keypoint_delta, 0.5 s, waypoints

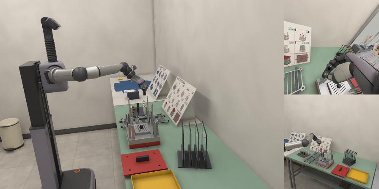R -12 432 1521, 28 93 26, 72 -2 -70, 10, tips 12 28 104, 20 51 105, 5 51 105, -8 36 47. Base. Camera 1503, -2 29 96, 100 6 0

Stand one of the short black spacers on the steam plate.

R515467437511501483494501495t502513496i499492497m500494497r500500500 B500500500
